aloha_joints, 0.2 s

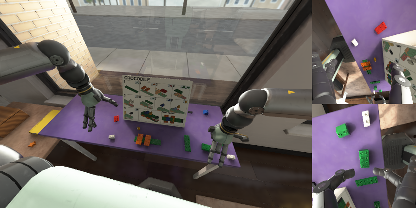R joints 117 46 -126 130 -66 4 -6, 407 -222 77, 0 0 -100, -100 8 0, 38, tips 0 -29 129, 23 103 129, 0 27 131, -23 103 129. L joints 135 75 -126 122 -84 25 -61, 398 345 177, -5 -24 -97, 96 -28 2, 126, tips 0 76 145, 23 -103 129, 0 -74 147, -23 -103 129. Torso joints 594. Base. Camera 131 18 610, 66 15 -73, 21 -98 0
[2.354, 1.317, -2.191, 2.134, -1.458, 0.432, -1.058, 1.00, 0.000, 0.076, 0.145, 0.023, -0.103, 0.129, 0.000, -0.074, 0.147, -0.023, -0.103, 0.129, 2.035, 0.795, -2.198, 2.262, -1.151, 0.074, -0.108, 0.30, 0.000, -0.029, 0.129, 0.023, 0.103, 0.129, 0.000, 0.027, 0.131, -0.023, 0.103, 0.129, 0.594, 0.000, 0.000, 0.000]

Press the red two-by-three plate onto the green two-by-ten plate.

[2.467, 1.277, -2.306, 2.156, -1.452, 0.403, -0.990, 1.00, 0.000, 0.076, 0.145, 0.023, -0.102, 0.130, 0.000, -0.074, 0.147, -0.023, -0.102, 0.130, 2.035, 0.795, -2.198, 2.262, -1.151, 0.073, -0.108, 0.30, 0.000, -0.029, 0.129, 0.023, 0.103, 0.129, 0.000, 0.027, 0.131, -0.023, 0.103, 0.129, 0.594, 0.000, 0.000, 0.000]
